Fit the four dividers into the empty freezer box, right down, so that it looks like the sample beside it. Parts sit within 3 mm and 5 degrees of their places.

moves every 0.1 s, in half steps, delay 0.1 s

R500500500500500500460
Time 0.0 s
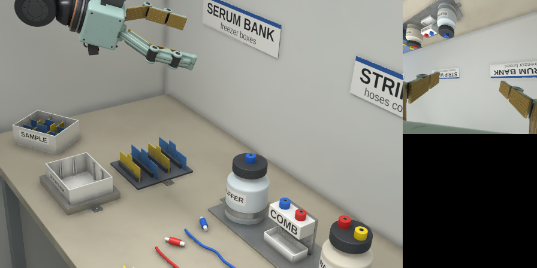C528 R498614576594529518486485598176e397479525

R495502504500500500460
R490508510500498503460
R477520520506496511500
R466536531514496525460
R458548537523498537460
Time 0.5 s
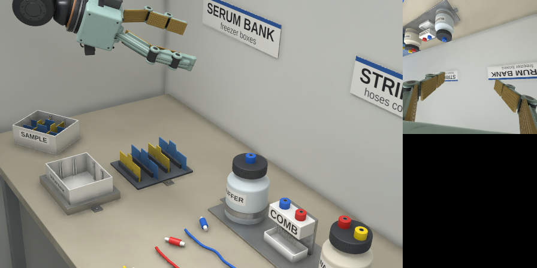C528 R494618579592533520486482597145e396479525

R456554538532500551460
R458560534533504560460
R461562532534506565460
R464566532531508567460
R466566528527512568460
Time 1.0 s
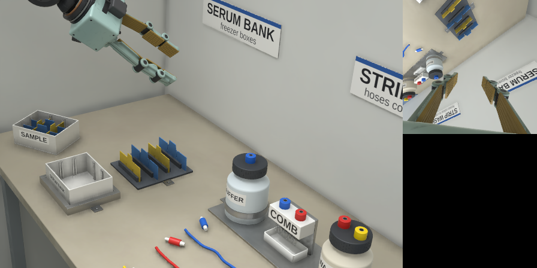C528 R483633588570565529507453588072e393475517

R467564525524514567460
R471566525522516569467
R474566522519516568500
R477564520514516565500
R481560517511518564500
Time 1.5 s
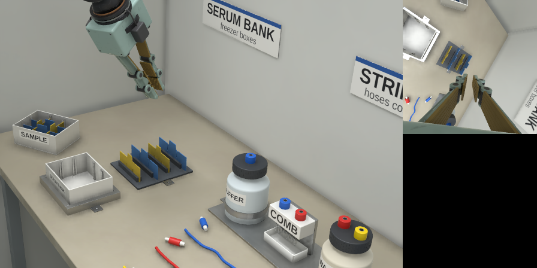C528 R475652595530589536549454574018e405478515

R482562513508520567500
R485566514508520567500
R488570511506518564500
R490572510504514555500
R493572508502508539500
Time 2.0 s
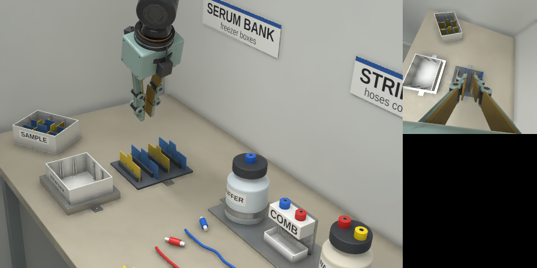C528 R471669598484591538579488561018e430492523

R495566504501504522500
R498546501502502509500
R499526498
hold
R500502500499500498500
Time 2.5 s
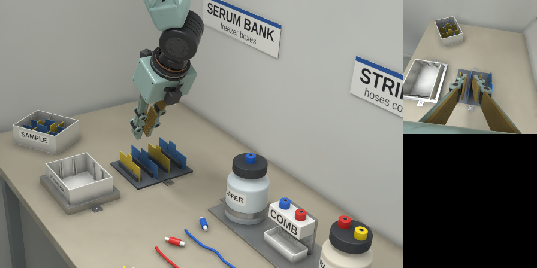C528 R470682599472588538581500559018e446506530

hold
hold
R505518496
R511536494500502500500
R511554494
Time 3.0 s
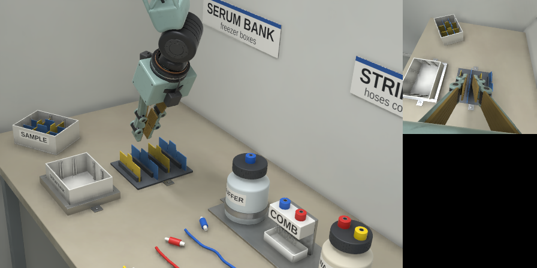C528 R470684599473588538581500558018e446507530

R505558496
R503548498
R502530499
R502510499
R500504500
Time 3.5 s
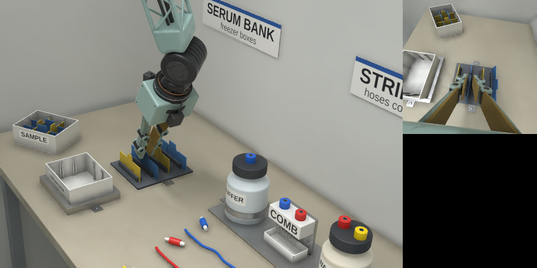C528 R471696598472588538581500558018e454515534

hold
R500500500500502500482
R500500500
R500500500500500500500
hold
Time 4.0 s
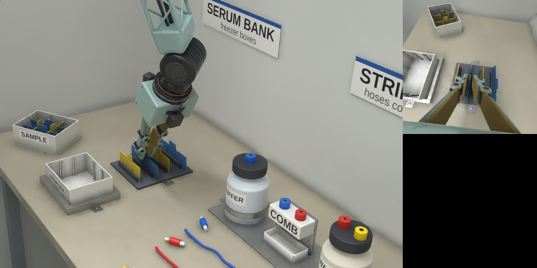C528 R472696598473588538582500557004e454515534

R500500500
hold
hold
hold
R500486500
R500468500
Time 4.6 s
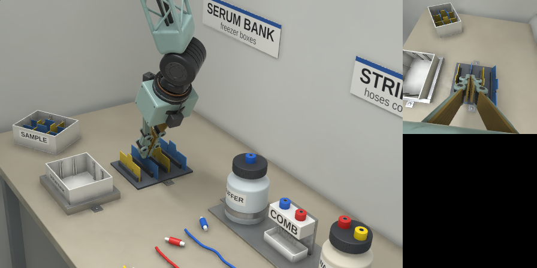C528 R472696598473588538582500558001e454515534

R496440498
R491420494
R466422475
R441440459
R421468449
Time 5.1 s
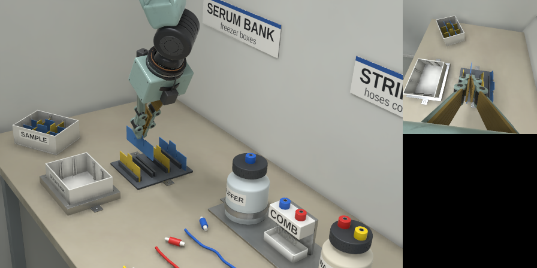C528 R467679595474588539582499557001e444503527

R414488443
R410500441
R410502441
R410502441
R414504443
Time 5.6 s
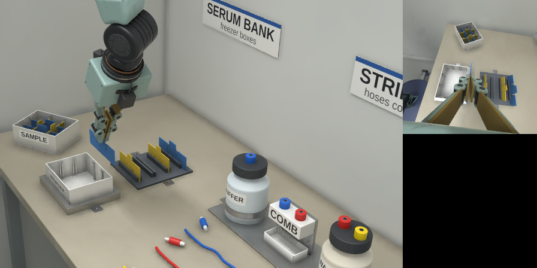C528 R444676579475588540582498557001e433492519

R424508450
R441516462
R466522478
R487524492
R497516500
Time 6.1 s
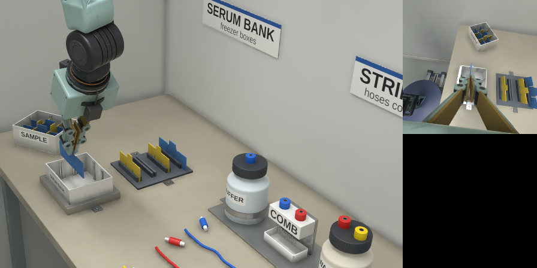C528 R429679568474588539582499557001e429489518

hold
hold
R500506500
R500514500
R501522502
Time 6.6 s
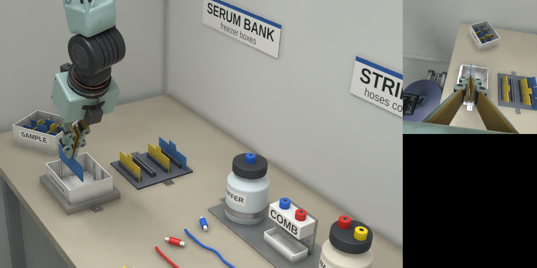C528 R429681568473588538582500558001e431491520

R500526500
R500526500
R500530500
R500534500
R500538500
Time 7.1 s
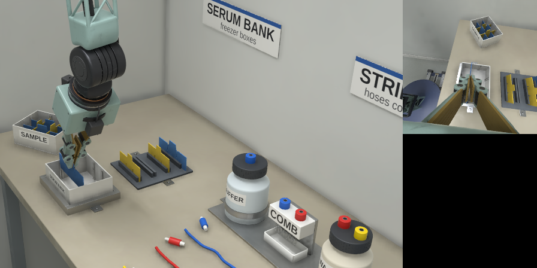C528 R429689569473588538582500558001e437497524

R500534500
R500530500
R500522500
R500512500
R500504500
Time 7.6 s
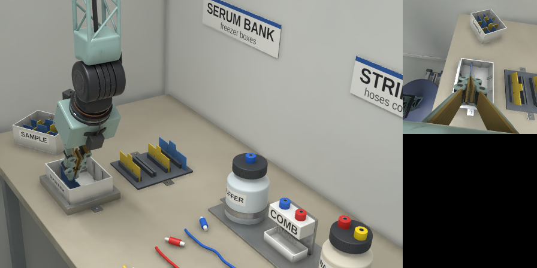C528 R429697569472588539582500558001e444504529

hold
hold
R500500500500500500500
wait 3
R500500500500500500512
hold
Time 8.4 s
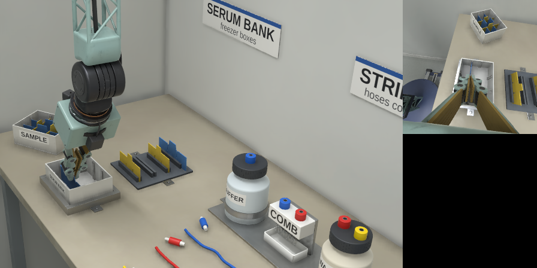C528 R429697569473588539582500558001e444505529

hold
hold
hold
hold
R500484500
R501466502
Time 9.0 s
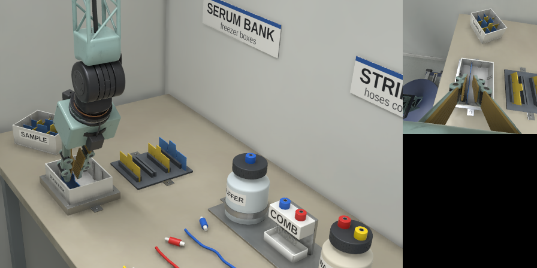C528 R429696569473588539582500558018e444505530

R505444504
R517438512
R543450530
R569472548501500502500
R586492557
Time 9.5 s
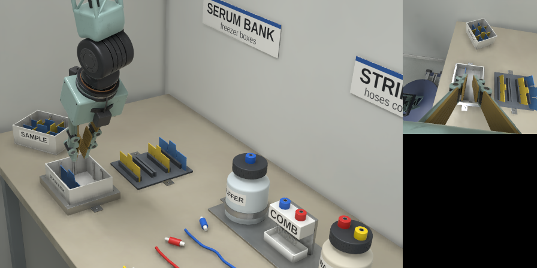C528 R436683573473588539582500557018e435494522

R588498559
R589500561503500500500
R589502561504500499500
R590502559506502498500
R589500561
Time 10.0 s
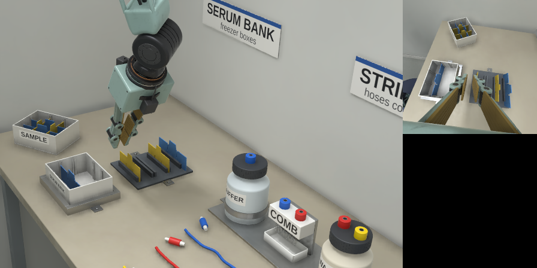C528 R459683589471588538581502559018e442501526

R588500559504502499500
R589502561506502501500
R589504561
R581506557
R562518546
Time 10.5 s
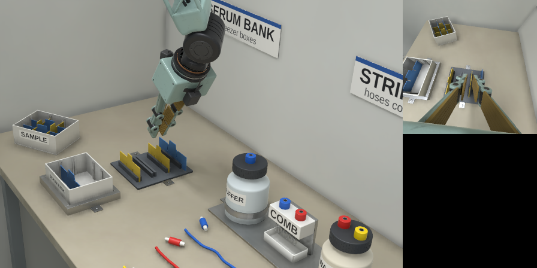C528 R482683605469587539581502559018e452512531

R544530532
R523530517
R508524507
R498514501505502496500
hold
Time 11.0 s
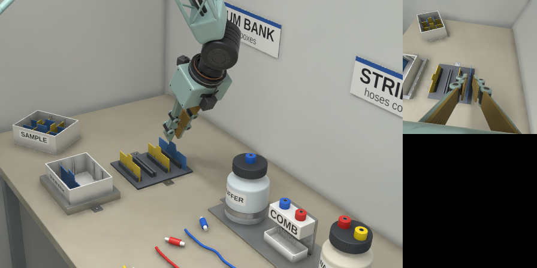C528 R490689611470586540581501558018e459521535

R500500500
hold
hold
hold
R500510500
R500520500
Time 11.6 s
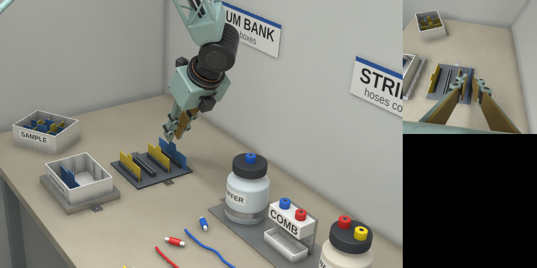C528 R490689611471586542582500558018e459521535

R500528500
R502530499
R502526499
R500516500
R500506500
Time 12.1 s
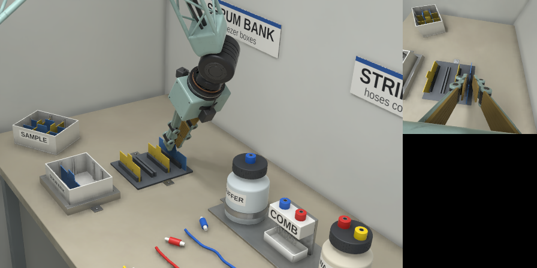C528 R490696611470586542581500558018e462525537

R500502500
hold
R500498500500500500482
R500500500
hold
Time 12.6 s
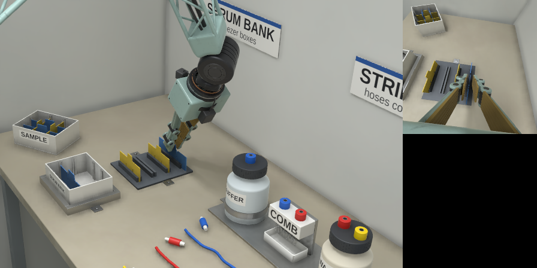C528 R490697611471586542582500558012e462525537

hold
hold
hold
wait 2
R500486500
R500466500
